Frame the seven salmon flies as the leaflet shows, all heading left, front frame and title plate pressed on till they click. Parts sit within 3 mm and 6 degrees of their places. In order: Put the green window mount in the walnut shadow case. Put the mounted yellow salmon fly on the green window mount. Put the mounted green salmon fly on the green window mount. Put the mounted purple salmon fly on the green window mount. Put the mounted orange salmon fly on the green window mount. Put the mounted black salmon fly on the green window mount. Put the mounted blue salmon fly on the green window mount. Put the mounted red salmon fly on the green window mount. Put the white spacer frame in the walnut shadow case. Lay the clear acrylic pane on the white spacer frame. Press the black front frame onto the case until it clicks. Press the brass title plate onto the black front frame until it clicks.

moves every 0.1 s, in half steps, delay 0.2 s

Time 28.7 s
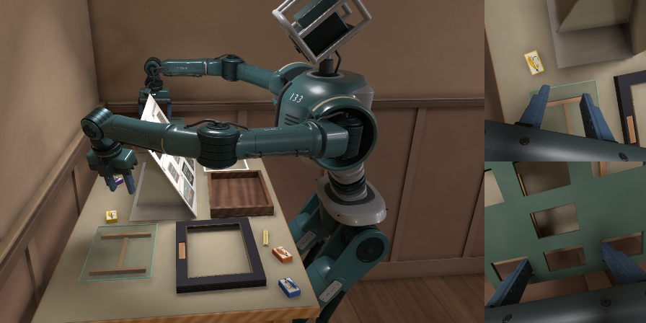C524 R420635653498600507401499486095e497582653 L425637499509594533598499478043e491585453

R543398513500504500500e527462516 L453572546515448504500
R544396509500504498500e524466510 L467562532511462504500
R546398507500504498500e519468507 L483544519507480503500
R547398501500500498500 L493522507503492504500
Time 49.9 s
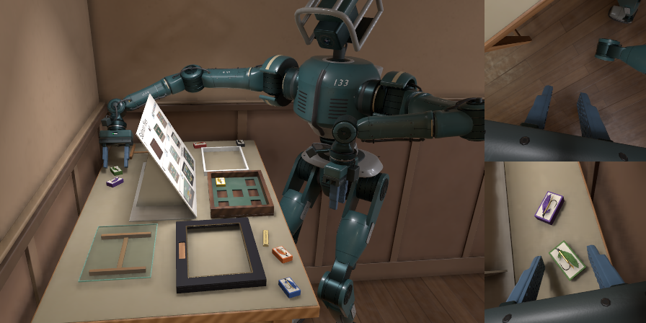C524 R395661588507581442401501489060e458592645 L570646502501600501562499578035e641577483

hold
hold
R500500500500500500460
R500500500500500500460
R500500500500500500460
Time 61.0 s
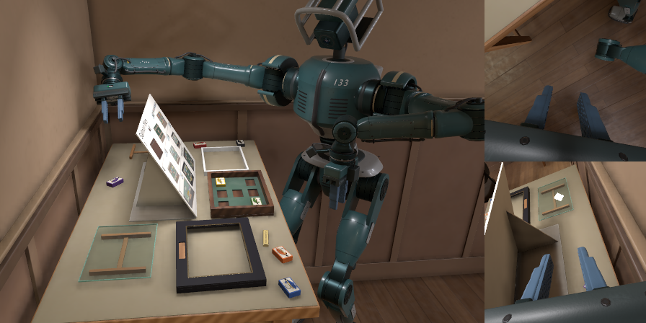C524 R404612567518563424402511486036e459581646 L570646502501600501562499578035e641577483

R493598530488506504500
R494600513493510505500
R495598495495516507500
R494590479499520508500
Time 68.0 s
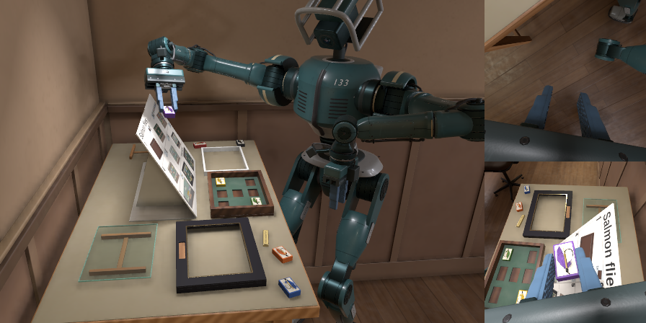C524 R455595541520571433409488461029e461575650 L570646502501600501562499578035e641578483

R567580477504500499500e496504488
R561582476502502498500
R556584473497506494500
R554586471492508491500
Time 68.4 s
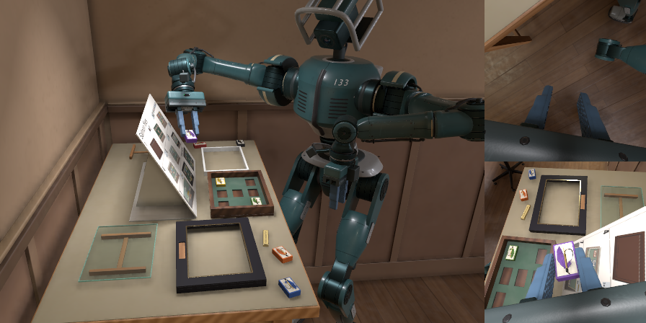C524 R470612535519575437409489460029e459576646 L570646502501600501562499578035e641578483

R550586470486512488500
R547584466484514486500
R543578467481514485500
R536572470481514485500
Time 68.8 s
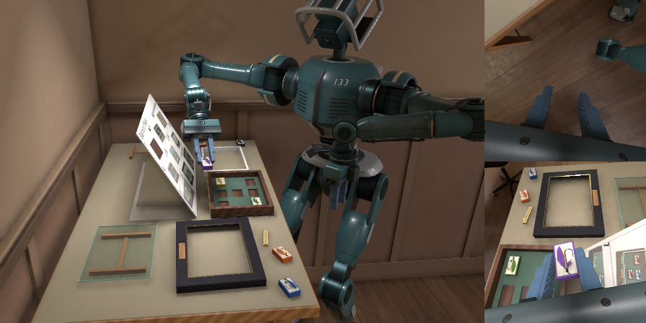C524 R482631529520569430406493467029e458580642 L570646502501600501562499578035e641578483

R527558477484512488500
R518542485489508494500
R507524493493504497500
R500510498
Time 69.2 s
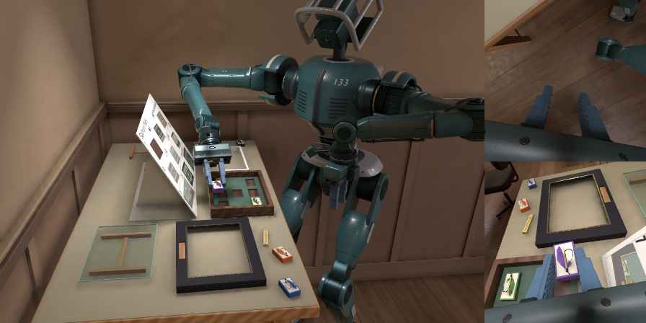C524 R489645523519558421403499476029e457589636 L570646502501600501562498578035e641578483

hold
hold
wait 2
B500502497
B500505491
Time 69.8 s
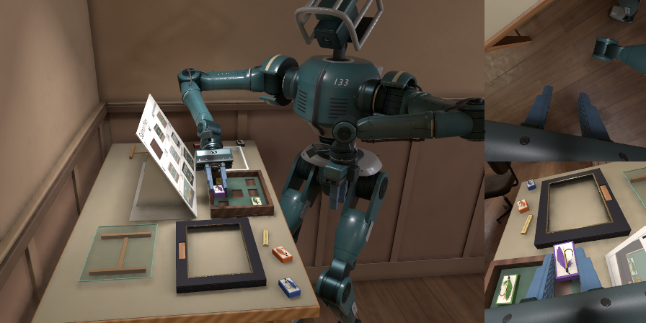C524 R490647522519556420403500477029e457593636 L570646502501600501562499578035e641578483

B500510484
B500515477
B500519470
B500522463
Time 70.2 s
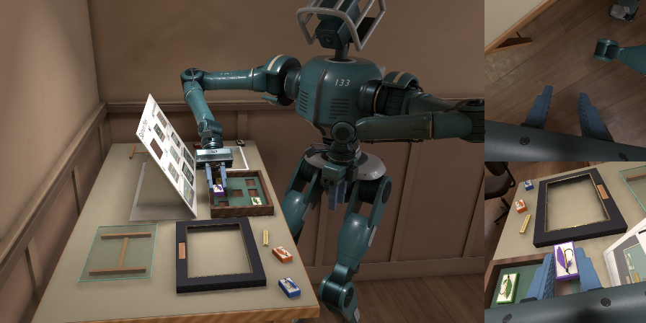C524 R489647524516556419402500480029e459593638 L569646501501600501565499576035e640578480

B500525458
B500529453
B500532448
B500534444
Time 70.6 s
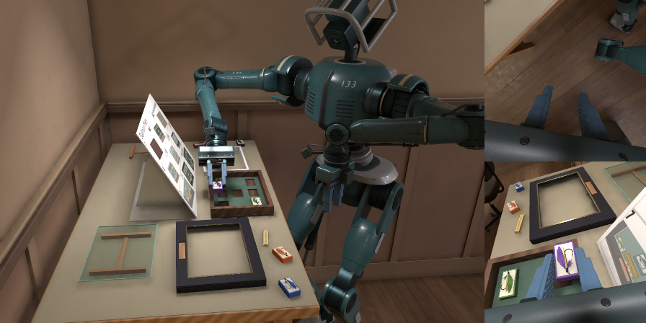C524 R489647530505556417400500494029e475593647 L565646497501600501574498567035e631578466

B500536441
B500537440
B500537439
B501538438
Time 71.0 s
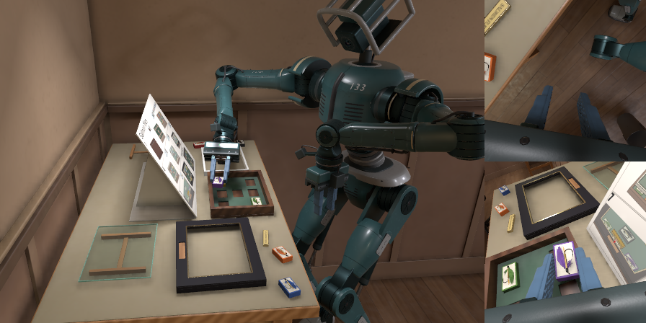C524 R489647537492556418400499509029e491593654 L559646493502600501584498555035e622578454

B501538438
B500537440
B500535443
B500533446
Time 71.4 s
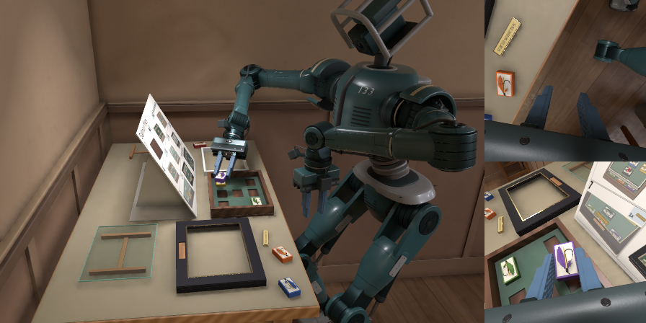C524 R491647546477556421404499527029e514593660 L551646489502600500592498538035e606578439

B500530449
B500528454
B500525460
B500521466
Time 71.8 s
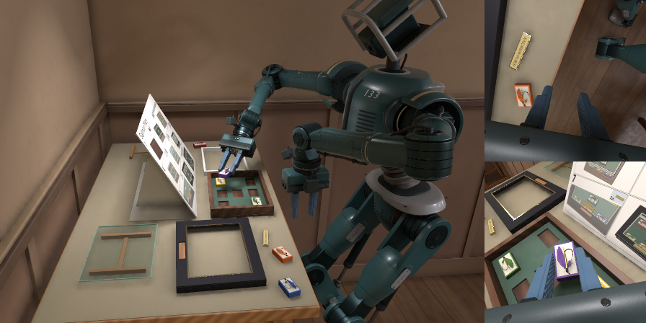C524 R494647553465556425409499542029e536593662 L544646488502600500597498523035e590578429

B500517472
B500513478
B500508485
B500504493
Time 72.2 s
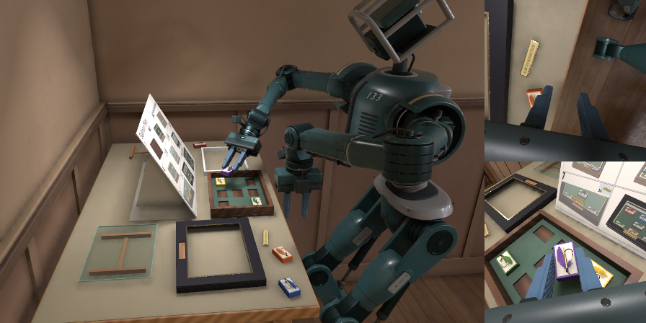C524 R496647557458556429414500551029e550593661 L540646487502600500599498514035e579578424

hold
hold
hold
R495502521500496500500
R491502542500492500500
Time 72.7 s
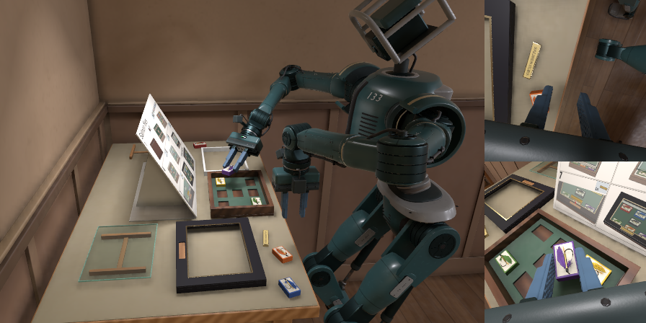C524 R496647558456556430415500553029e553593661 L539646487502600500599498512035e576578423

R489500546500490500500e512452510 Le500500500
R488498538
R488500536500494500500
R492502536500492500500
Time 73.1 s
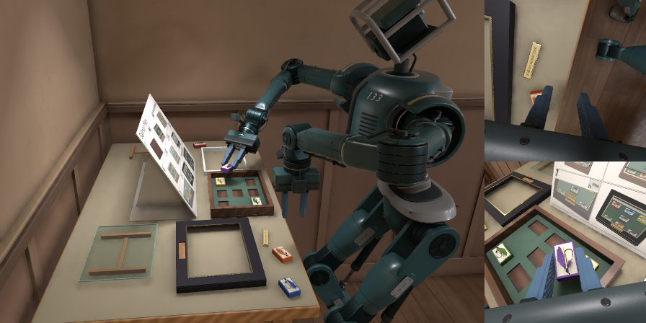C524 R495647565460557428412500548029e555586663 L539646487502600500599499512035e576578423

R492502536500492500500
R491500542500492500500
R485500567502488500500
R479502593502482500500
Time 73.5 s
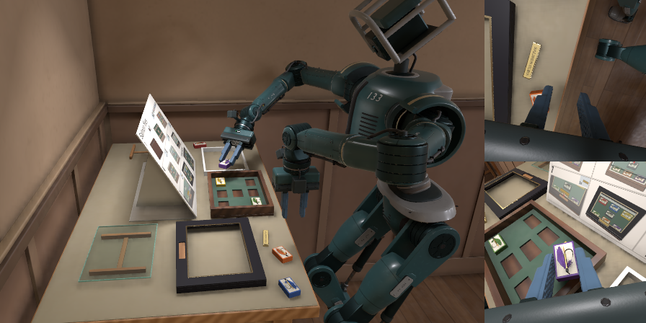C524 R492647573465556425410500543029e561591667 L539646487502600500599499512035e576578423

R476506601500480500500
R477512597498480500500
R481522580498484500500
R485536559500488500500
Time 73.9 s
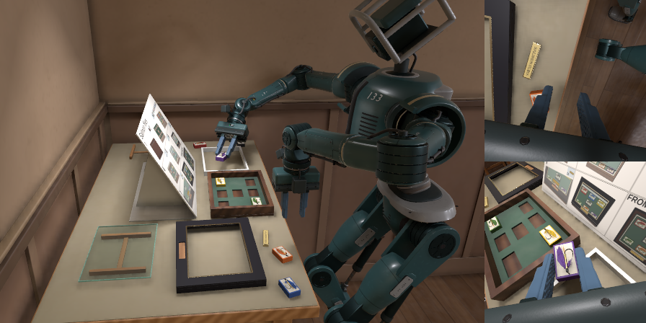C524 R488648590473557422406501533029e566595670 L539646487501600500599499512035e576578423

R493548532
R497550509
R500530500
R500510500
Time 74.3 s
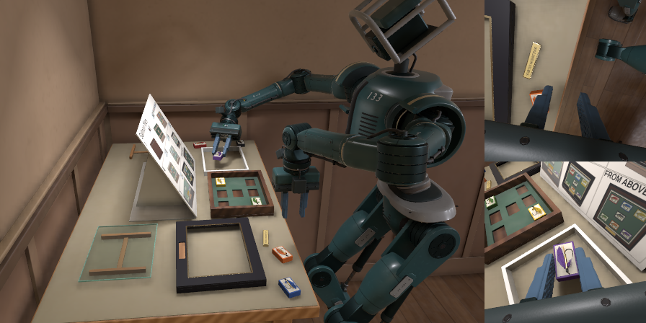C524 R485655603481556419403501524029e564599668 L539646487502600500599499512035e576578423

hold
hold
R500508500500498500500
R502516498
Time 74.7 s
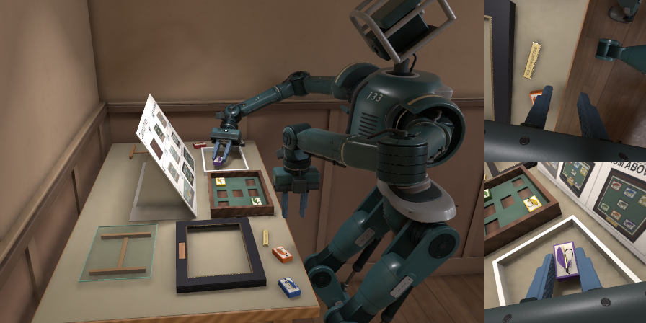C524 R485658603480556419403501525029e564600668 L539646487502600500599499512035e576578423

R502516498
R500512500
R500510502
R500508500
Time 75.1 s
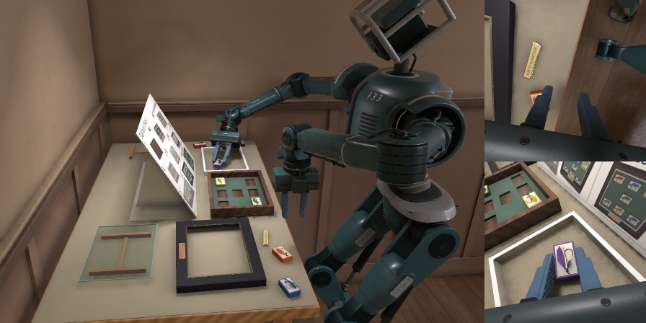C524 R485661603481556419403501524029e563601667 L539646487502600500599499512035e576578423

hold
hold
hold
R500500500500500500514
hold
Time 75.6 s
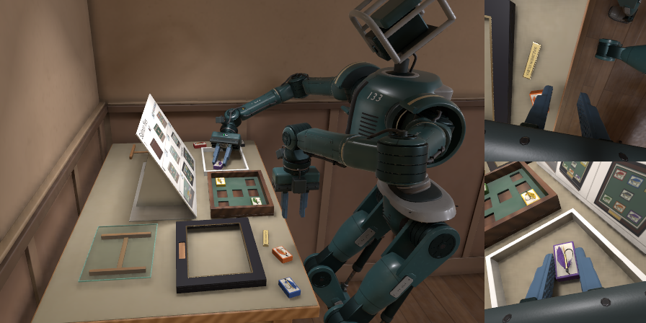C524 R485662603481556419403501524029e563602667 L539646487502600500599499512035e576578423

hold
hold
R500500500506500499500
R500500500514502498500
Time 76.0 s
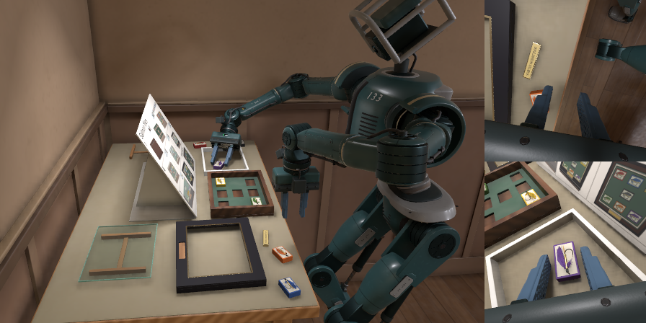C524 R485662603481556419403501524043e563602667 L539646487502600500599499512035e576578423

R500500500521502494500
R502500500529500491500
R500500498533500491500
R500500498535500490500
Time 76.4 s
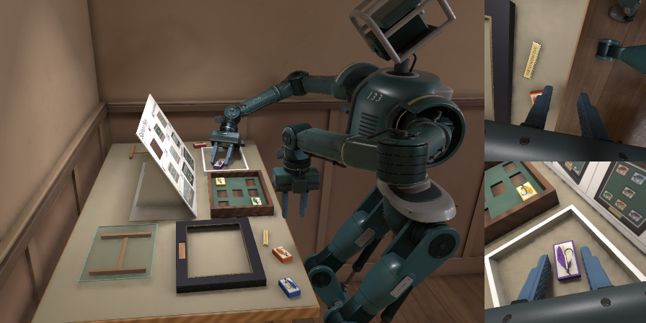C524 R485663603482566427403501525043e563600667 L539646487502600500599499512035e576578423

R500500500537500488500e469468483
R500500502537500488500
R500500500537500490500
R500502502537500490500
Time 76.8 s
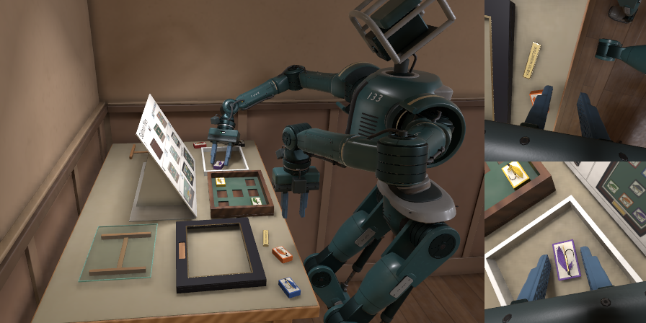C524 R485663603488584447403501525043e558594665 L539646487502600500599499512035e576578423

R500502502537500490500
R500502502537500490500
R500502500535500490500
R500502500533500491500
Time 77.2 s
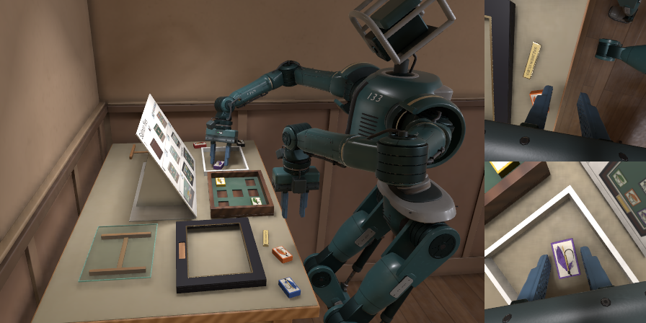C524 R485663604494596473403501525043e551588659 L539646487501600500599499512035e576578423

R500502502529500491500
R500502502523500494500
R502502500515500495500
hold
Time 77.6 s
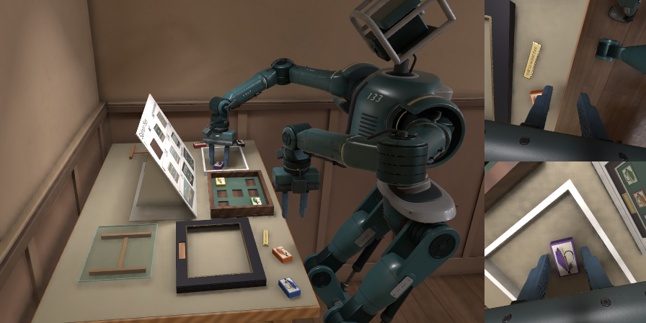C524 R485663604500600496403501525043e543585651 L539646487502600500599499512035e576578423

R500500500502500500500
hold
hold
R500500500500500500460 L500500500500500500507
R500500500500500500460
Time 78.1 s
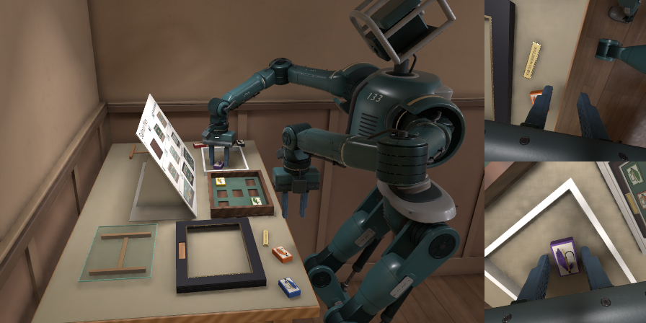C524 R485663604501600501403501525043e541584649 L539646487502600500599499512035e576578423

R500500500500500500461
hold
hold
hold
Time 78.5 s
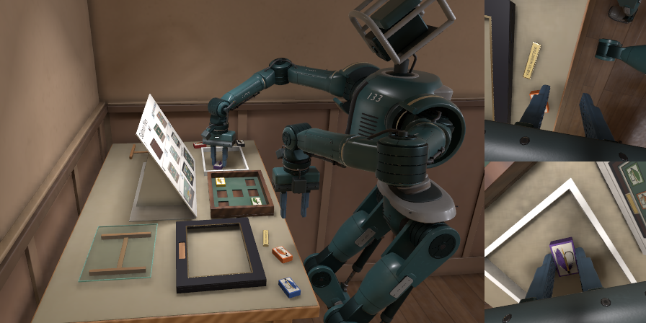C524 R485663604501600501403501525029e541584649 L539646487502600500599499512042e576578423

R500490500 L497504492500496500500
R500470500 L491510481500488500500
R500456500 L484520464500478500500
R500454500e505476503 L480528451500470500500
R505456493500512500500e504472501 L477534443500466502500
R511460482500534500500 L475534443500468502500
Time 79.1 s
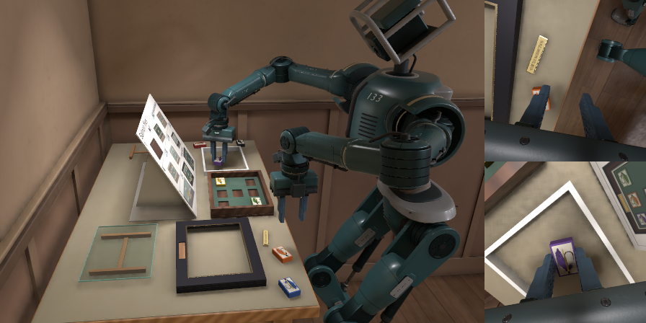C524 R485658605501600501403500525029e542582649 L537648483502600500598499520042e578579421

R518470475500552498500 L480534455500474500500
R521482470500560498500 L487532468500482500500
R523492470500564500500 L493524483500490502500
R523496470500564500500
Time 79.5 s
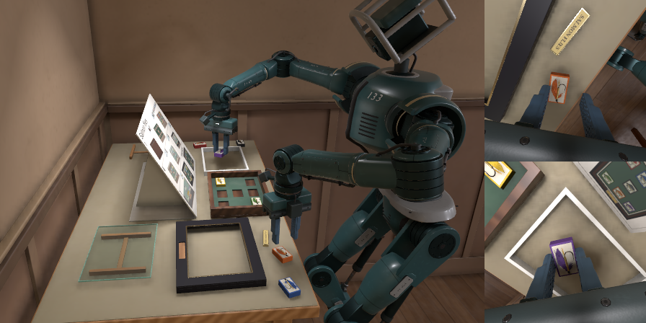C524 R488649601501600501411500546029e543577649 L532656471501600500591499542042e582583419

R521496470500564500500 L500502498500498500500
R521498470500564500500 L498500500
R523500470500564500500
R523502470500566500500e494488489
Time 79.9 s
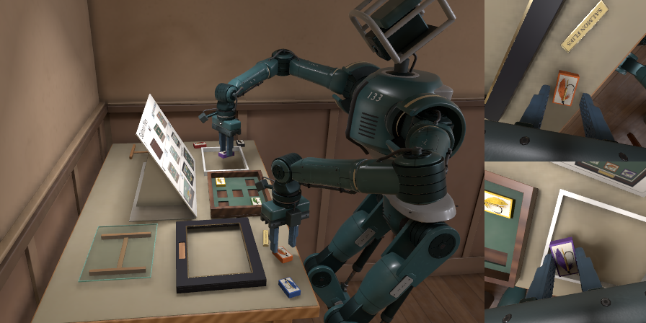C524 R493648595501600502443499582029e542576649 L531659469501600501588499547042e583584418

R521500470500564500500e494486487
R521500470500564500500e494486487
R523500470500564500500e494492489
R523500470500564500500e492494485
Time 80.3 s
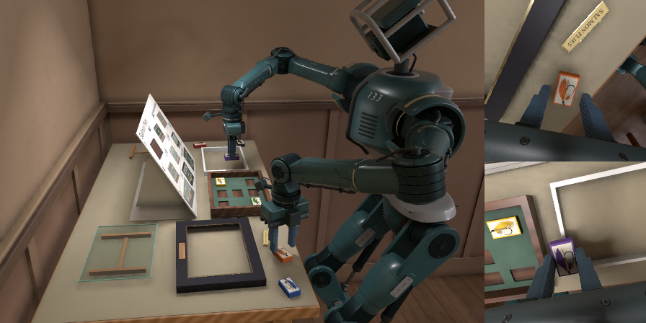C524 R497648589500600502487498599029e541574646 L531659469501600501588499547042e583584418

R521500470500566500500
R521500470500566500500
R521500470500564500500
R523500470500564498500
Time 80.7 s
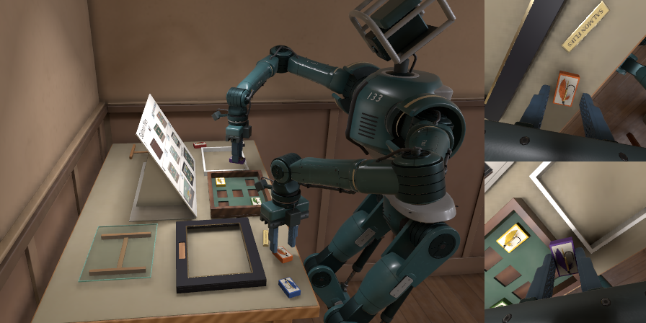C524 R503648582500600502541498591029e539572643 L531659469501600501588499547042e583584418

R523502470498564500500
R523502470498566500500
R521506470500566500500e490486477
R521510470500564500500
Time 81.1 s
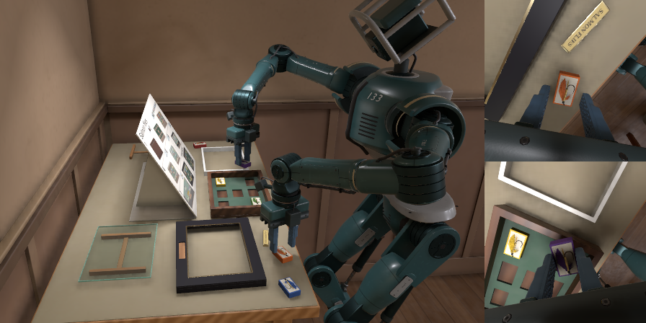C524 R507648576500600502574498567029e538571640 L531659469501600501588499547042e583584418

R520516474500556500500
R517522479500544498500
R510528486500530498500
R503530495500514500500
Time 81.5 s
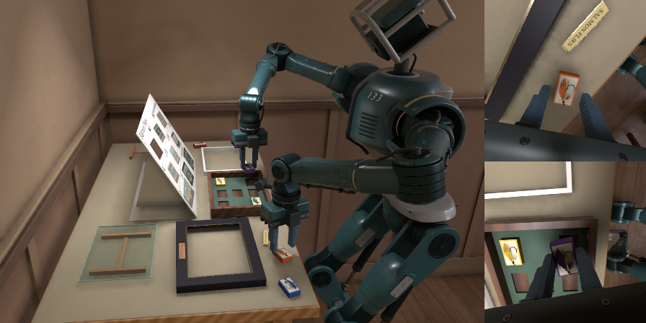C524 R512650570500600502596499526029e536569636 L531659469501600501588499547042e583584418

R502522500
hold
hold
hold
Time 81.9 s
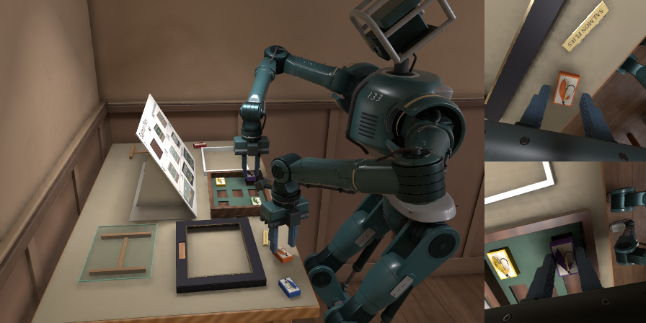C524 R513656568500600502599499513029e534571634 L531659469501600501588499547042e583584418

R498508500 L502510500
R498518500 L502520502498500500500
R500518500 L500522502
R500512500500500502500 L500518500
